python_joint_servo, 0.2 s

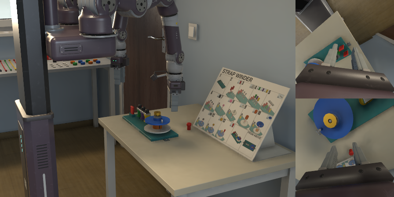R joints -23 94 -27 100 1 14 43, 441 -30 102, -1 0 -100, 35 94 -1, 44. L joints 17 46 35 113 -3 -13 -59, 300 259 169, 0 -1 -100, 70 71 -1, 41. Torso joints 873. Base. Camera -356 -1497 629, 40 87 -28, 91 -42 0
right.servo_j([-0.394, 1.642, -0.469, 1.741, 0.009, 0.240, 0.747])
right.gripper.move(0.044)
left.servo_j([0.291, 0.806, 0.603, 1.964, -0.046, -0.231, -1.025])
left.gripper.move(0.041)
torso.move(0.873)
base.move(0.000, 0.000, 0.000)

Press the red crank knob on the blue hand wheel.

right.servo_j([-0.355, 1.682, -0.376, 1.490, 0.001, 0.352, 0.617])
left.servo_j([0.291, 0.817, 0.535, 2.024, -0.045, -0.234, -1.026])
torso.move(0.864)
